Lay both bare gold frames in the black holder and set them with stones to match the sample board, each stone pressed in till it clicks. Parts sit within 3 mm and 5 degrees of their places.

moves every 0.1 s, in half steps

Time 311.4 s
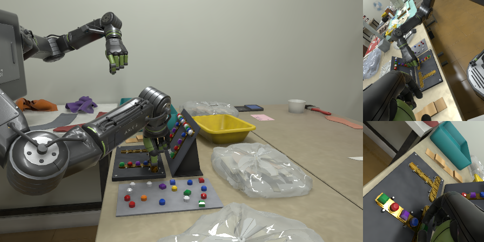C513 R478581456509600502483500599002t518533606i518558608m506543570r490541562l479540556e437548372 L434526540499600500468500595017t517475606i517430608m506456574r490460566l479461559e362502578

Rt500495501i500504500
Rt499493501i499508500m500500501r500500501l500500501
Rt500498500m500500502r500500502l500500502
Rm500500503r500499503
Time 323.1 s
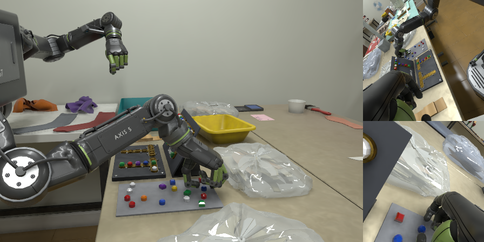C513 R512583420500600501600500497011t517528606i517566608m507543574r490541566l479539560e430555372 L434526540499600500468500595017t517475606i517430608m506456574r490460566l479461559e362502578

hold
hold
hold
Rt500505500i501495500
hold
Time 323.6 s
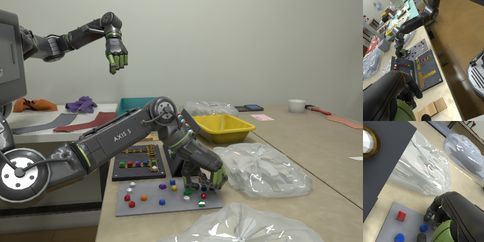C513 R512584420500600501600500497009t517529606i518564608m507543574r490541566l479539560e430555372 L434526540499600500469500595017t517475606i517430608m506456574r490460566l479461559e362502578

Ri501495500
Ri500495500
Rt500501500i500495500
Rt500498500i500499499
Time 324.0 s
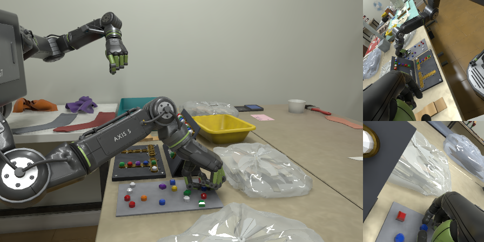C513 R512584420500600501600500497003t517533606i518558608m507543574r490541566l479539560e430555372 L434526540499600500469500595017t517475606i517430608m506456574r490460566l479461559e362502578

Rt500499499i500499498m500500499r500500499l500500499
Rt500500499i500500499m500500498r500500497l500500498
Rt500502500i500497500m500500497l500500498
Ri500498500r500500497l500501498
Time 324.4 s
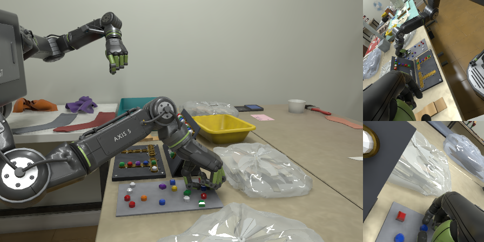C513 R512584420500600501600500497003t517532606i518558607m507543572r490541563l479539558e430555372 L434526540499600500469500595017t517475606i517430608m506456574r490460566l479461559e362502578

R499490498m500500498l500501498
R499478498i500498499
R487470500m500500499e507492492
R466472505500498500500
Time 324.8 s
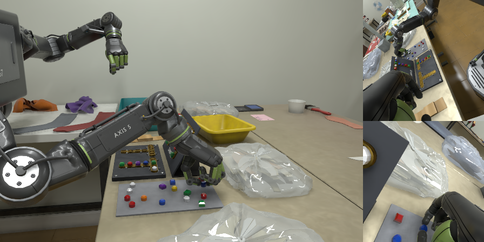C513 R511581420500600501600500497003t517533607i518558608m507543570r490541562l479540556e430554371 L434526540499600500469500595017t517475606i517430608m506456574r490460566l479461559e362502578

R442476515500496500500
R422476528500494500500
R414476542
R413482554498496501500
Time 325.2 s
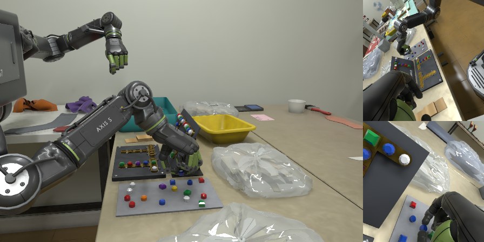C513 R496576426501600501600499500003t517533607i518558608m507543570r490541562l479540556e426557370 L434526540499600500469500595017t517475606i517430608m506456574r490460566l479461559e362502578

R418490562499494503500
R424498570501494502500
R440506571501496502500
R459514567500496500500
